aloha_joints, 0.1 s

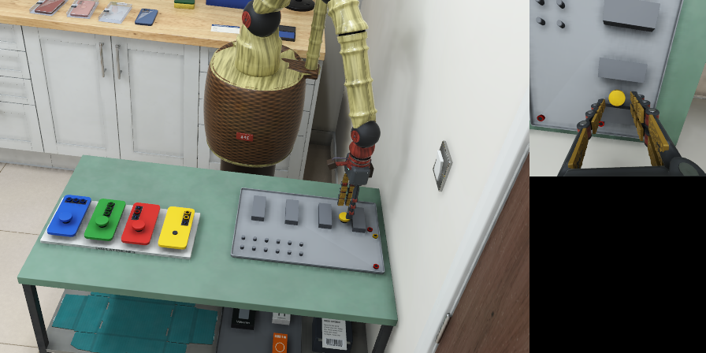R joints -41 31 39 82 0 28 -64, 473 378 60, 0 0 -100, -97 -26 0, 51. Torso joints 300. Base. Camera 1853 207 1220, -78 -6 -62, -14 99 9
[-0.707, 0.538, 0.673, 1.426, -0.006, 0.496, -1.116, 0.38, 0.300, 0.000, 0.000, 0.000]

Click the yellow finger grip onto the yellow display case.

[-0.706, 0.544, 0.675, 1.423, -0.006, 0.491, -1.117, 0.38, 0.300, 0.000, 0.000, 0.000]
